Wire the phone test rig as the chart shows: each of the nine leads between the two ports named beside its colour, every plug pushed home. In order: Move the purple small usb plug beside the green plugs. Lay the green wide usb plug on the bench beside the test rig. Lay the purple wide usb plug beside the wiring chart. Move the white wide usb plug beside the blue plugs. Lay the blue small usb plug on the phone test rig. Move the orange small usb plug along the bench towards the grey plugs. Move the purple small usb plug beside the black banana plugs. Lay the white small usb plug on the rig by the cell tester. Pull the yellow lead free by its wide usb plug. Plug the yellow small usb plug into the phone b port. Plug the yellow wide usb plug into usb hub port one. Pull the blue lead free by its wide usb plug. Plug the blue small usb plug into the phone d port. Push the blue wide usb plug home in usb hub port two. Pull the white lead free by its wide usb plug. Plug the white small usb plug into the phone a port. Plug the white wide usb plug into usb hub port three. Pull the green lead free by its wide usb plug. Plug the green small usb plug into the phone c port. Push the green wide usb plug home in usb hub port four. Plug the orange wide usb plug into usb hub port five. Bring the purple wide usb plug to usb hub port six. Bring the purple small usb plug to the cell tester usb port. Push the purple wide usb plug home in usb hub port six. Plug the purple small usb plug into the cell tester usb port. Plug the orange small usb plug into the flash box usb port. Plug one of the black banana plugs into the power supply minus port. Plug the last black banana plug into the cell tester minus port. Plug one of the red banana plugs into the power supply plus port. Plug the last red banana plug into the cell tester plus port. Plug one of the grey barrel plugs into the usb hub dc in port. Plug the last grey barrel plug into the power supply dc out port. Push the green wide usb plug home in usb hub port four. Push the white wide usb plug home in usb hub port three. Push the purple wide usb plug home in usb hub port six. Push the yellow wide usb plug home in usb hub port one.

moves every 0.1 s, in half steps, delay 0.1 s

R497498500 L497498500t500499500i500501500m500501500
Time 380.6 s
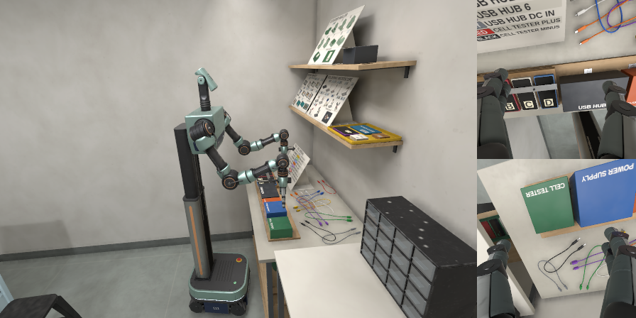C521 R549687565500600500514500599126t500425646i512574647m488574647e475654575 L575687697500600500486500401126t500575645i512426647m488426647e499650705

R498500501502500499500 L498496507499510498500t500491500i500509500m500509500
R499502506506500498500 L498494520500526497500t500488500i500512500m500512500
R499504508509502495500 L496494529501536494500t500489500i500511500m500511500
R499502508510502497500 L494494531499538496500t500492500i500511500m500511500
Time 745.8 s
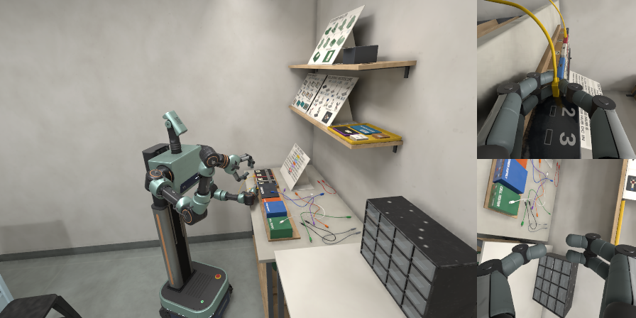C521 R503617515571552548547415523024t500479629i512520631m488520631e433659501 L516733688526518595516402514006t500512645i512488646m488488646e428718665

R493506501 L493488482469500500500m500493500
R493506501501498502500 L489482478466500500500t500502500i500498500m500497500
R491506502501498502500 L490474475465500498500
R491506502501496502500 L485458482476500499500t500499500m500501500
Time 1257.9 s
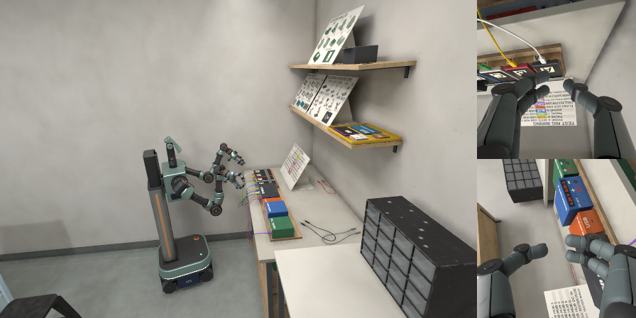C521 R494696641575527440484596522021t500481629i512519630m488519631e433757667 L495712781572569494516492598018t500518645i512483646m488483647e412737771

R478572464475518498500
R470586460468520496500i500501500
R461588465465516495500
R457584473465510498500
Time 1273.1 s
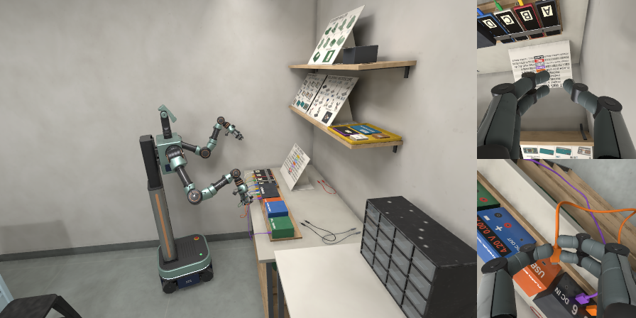C521 R501728623535586463446551567005t500488628i512509630m488510631e410701614 L495651781572569494516492598018t500518645i512483646m488483647e412676771

R511494501527522511500
R511494501527522511500
R513494503529522510500
R513494503528522508500
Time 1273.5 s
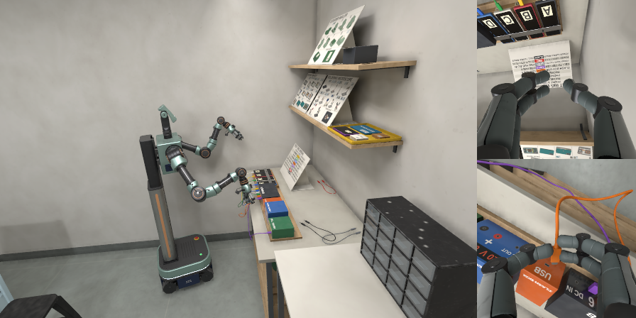C521 R504728624523595477455531584005t500488628i512509630m488510631e417696614 L495651781572569494516492598018t500518645i512483646m488483647e412676771

R510492502528524508500
R510492502528524508500
R511494501528524508500
R513494500528524508500
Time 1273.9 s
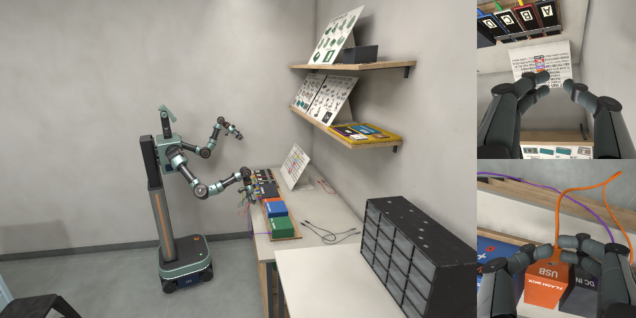C521 R507727624514599494470510595005t500488628i512509630m488510631e423692614 L495651781572569494516492598018t500518645i512483646m488483647e412676771

R514508501521518506500
R513524503513510503500
R513540503506504501500
R513546503
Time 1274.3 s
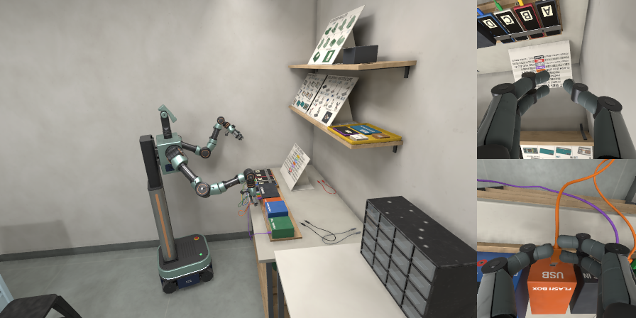C521 R510731625510599506481496598005t500488628i512509630m488510631e426689615 L495651781572569494516492598018t500518645i512483646m488483647e412676771

R507532502
R501514502
hold
hold
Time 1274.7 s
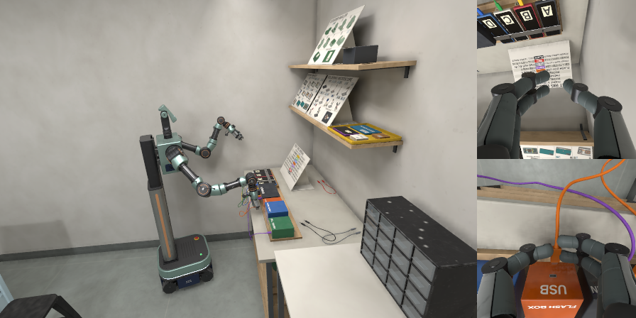C521 R512737625510599506481496598005t500488628i512509630m488510631e427691618 L495651781572570494516492598018t500518645i512483646m488483647e412676771

hold
hold
R508496501501500502500
R518494500505500503500
R524494504507500502500
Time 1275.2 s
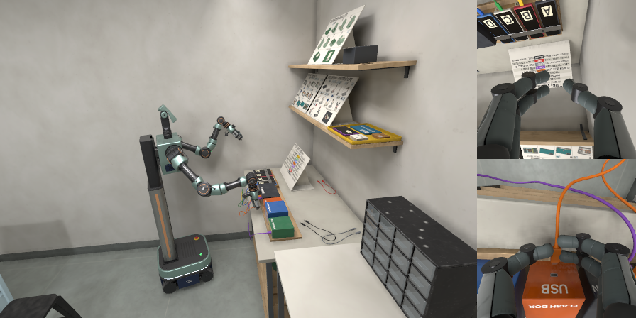C521 R513737625509599507481495598005t500488628i512509630m488510631e428690619 L495651781572569494516492598018t500518645i512483646m488483647e412676771

R521496503507500502500
R511496501
hold
hold
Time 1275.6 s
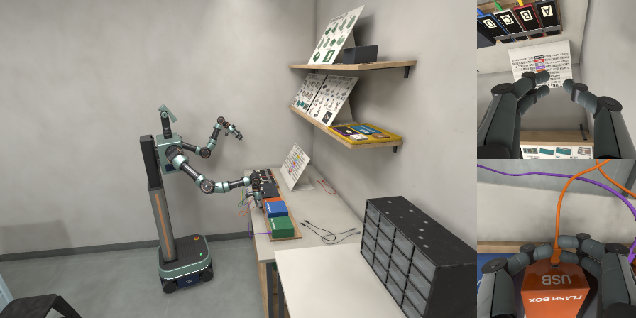C521 R517736625508599511481491598005t500488628i512509630m488510631e433687622 L495651781572570494516492598018t500518645i512483646m488483647e412676771

hold
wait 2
R497498503502498499500
R498498504503496500500
R501498502
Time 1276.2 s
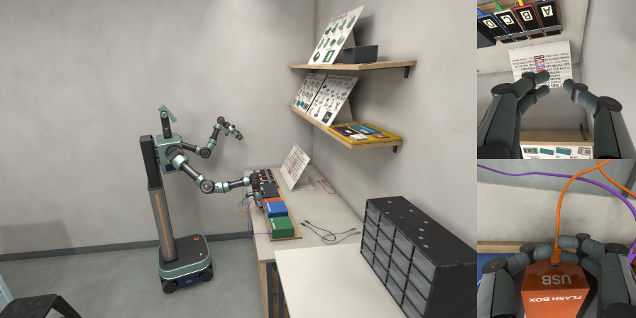C521 R517736625508599511480491598005t500488628i512509630m488510631e433687622 L495651781572570494516492598018t500518645i512483646m488483647e412676771

R503496503
R503496503
R504496502
hold
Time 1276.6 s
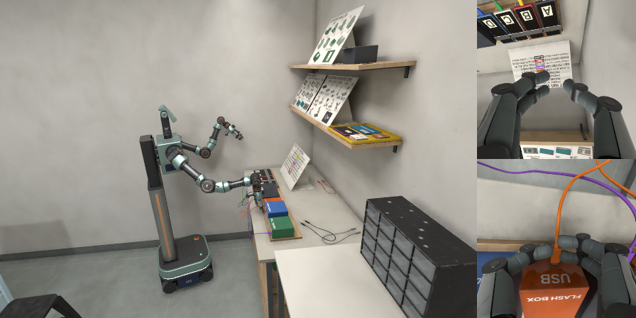C521 R518736625507599512479490597005t500488628i512509630m488510631e434686623 L495651781572569494516492598018t500518645i512483646m488483647e412676771

R503498503
R504496502
R506494501502500499500
R506496501504500499500
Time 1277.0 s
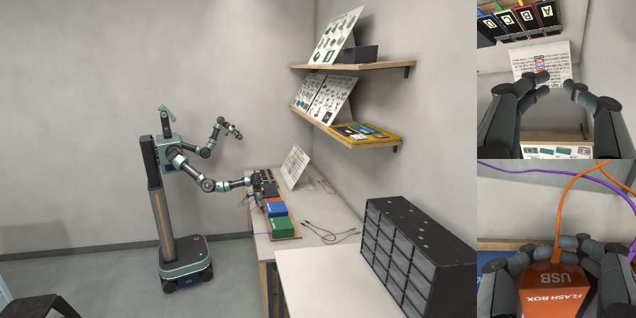C521 R519736625507599512479490597005t500488628i512509630m488510631e435686624 L495651781572569494516492598018t500518645i512483646m488483647e412676771

R507496502504500499500
R510496502497500497500
R510494502490500498500
R508494501489500499500
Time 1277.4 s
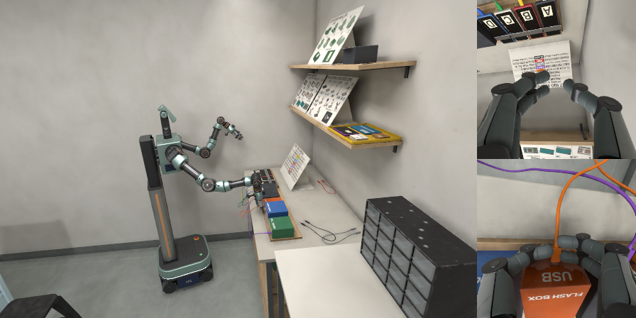C521 R519736625508599513479488597005t500488628i512509630m488511631e436685624 L495651781572569494516492598018t500518645i512483646m488483647e412676771

hold
hold
hold
R508494504510502502500
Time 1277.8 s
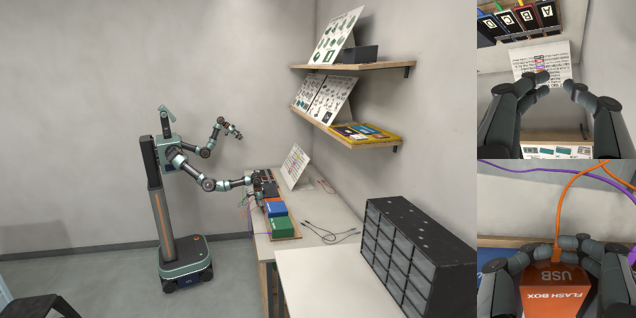C521 R519736625507599509479493598005t500488628i512509630m488511631e436686625 L495651781572569494516492598018t500518645i512483646m488483647e412676771

R511494504516502507500
R513494503507502505500
R513494503493500501500
R508496504494500499500
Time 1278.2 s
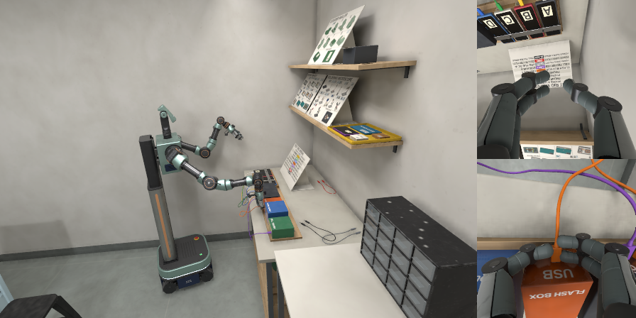C521 R520736625504599515481486597005t500488628i512509630m488511631e439682626 L495651781572569494516492598018t500518645i512483646m488483647e412676771

R508494504503500497500
R510494502506500498500
hold
hold
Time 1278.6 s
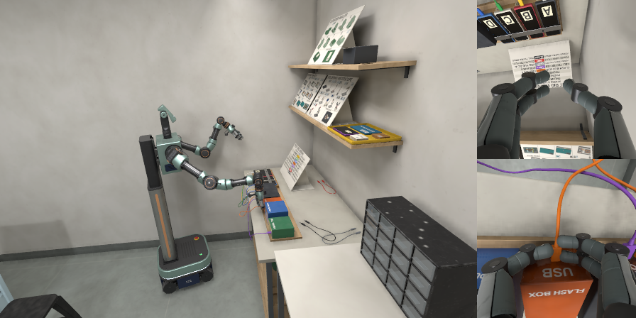C521 R520736625504599514481487597005t500488628i512509630m488511631e439682627 L495651781572569494516492598018t500518645i512483646m488483647e412676771

R505496503500498497500
R501498502502496496500
R497498503
R494498502502500499500
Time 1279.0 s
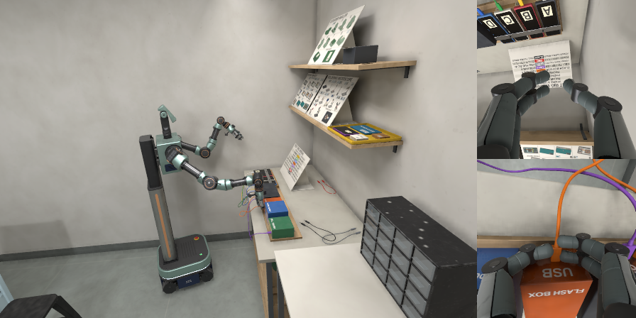C521 R520736625505599515479487597005t500488628i512509630m488511631e438683626 L495651781572569494516492598018t500518645i512483646m488483647e412676771

R494498502
hold
hold
R497496503t500509495i500493496m500491495 L501492494500504500500t500502500i500499500m500499500
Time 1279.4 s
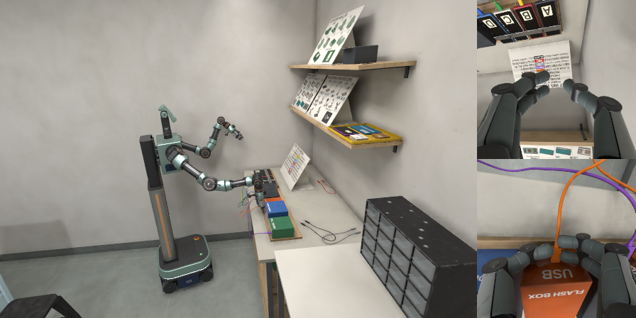C521 R520736625505599515479486597005t500488628i512509630m488511631e437684625 L495651781572570494516492598018t500518645i512483646m488483647e412676771

R498494501t500502498i500500499m500497498 L504488489500508500500
R496492501t500495501i500507500m500505499 L507486486500510500500
R494486499t500493502i500509501m500508500 L507488486501512502500m500499500
R490476498t500493502i500510501m500508500 L505486488501512502500
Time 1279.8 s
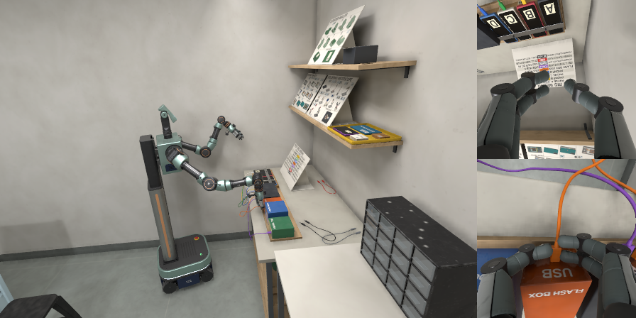C521 R520736625505599516479486597008t500486629i512511630m488512631e437683625 L497649779571570491520492598020t500520645i512482646m488482647e413674772

R486466496t500496500i500505500m500505500 L505486488500510500500
R483454496t500499499i500502500m500501500 L505488488500510500500
R482444497 L504486486500510500500
R477434501503500500500 L504486486500512500500
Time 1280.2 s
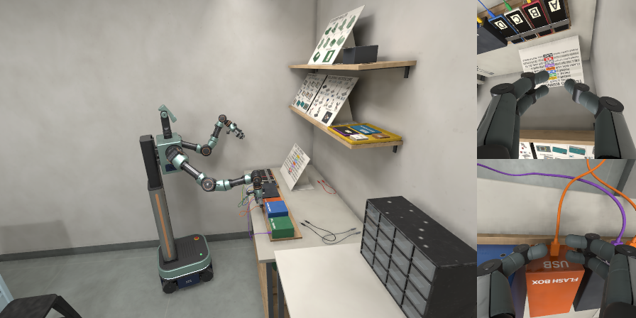C521 R518730625505599515479486597022t500480630i512519630m488519631e436683622 L498647776570570486528492596021t500520645i512482646m488482647e414671772

R473428512507498502500 L504486486500512500500
R463434536517498504500 L505486488500510500500
R452444561529496507500 L504486489500510500500
R445452574536496509500 L503486487500510500500
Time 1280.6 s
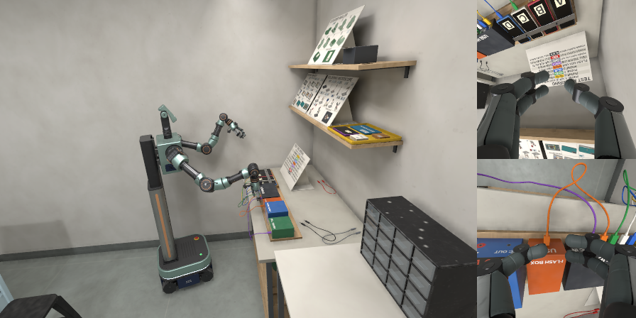C521 R513716628504598521479480596021t500480629i512519630m488518631e434682616 L500644773568571480535492593021t500520645i512482646m488481647e415667773

R447454578537496511500 L501484486500510500500
R448454582537496513500 L503486485500512500500
R451452582537496513500 L503484487500512500500
R456448581536494515500 L501486489499510498500
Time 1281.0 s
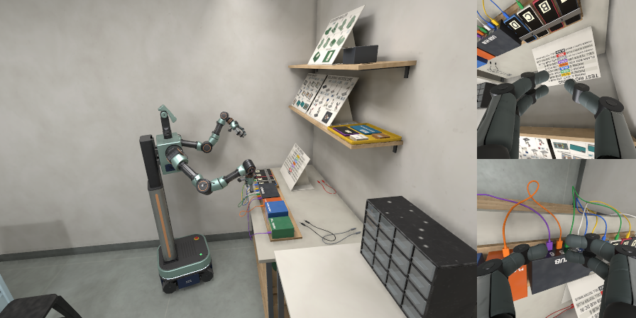C521 R502706644497590544478456587021t500480629i512519630m488518631e430682611 L501642769566571475543492590021t500520645i512482646m488481647e416664774

R457446580536492515500 L501484489499510498500
R457440580537492513500 L501484486500510500500
R458438574536490515500 L500484487500510500500
R458434571536486515500 L498484486498512501500
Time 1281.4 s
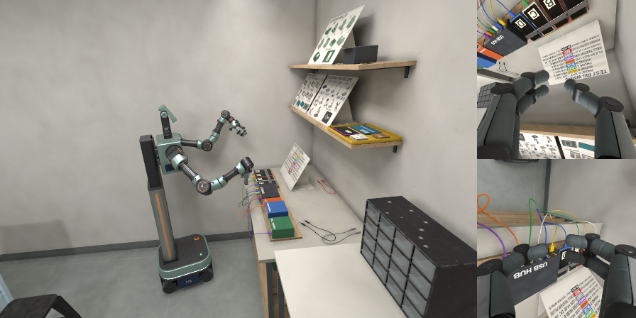C521 R493695661486575565480434572021t500480629i512519630m488518631e429683612 L502639766564571470549492587021t500520645i512482646m488481647e417660774

R461436566531486513500 L498486488498510501500
R473456543519492507500 L498490494500506500500
R489482515507496502500
L497498500
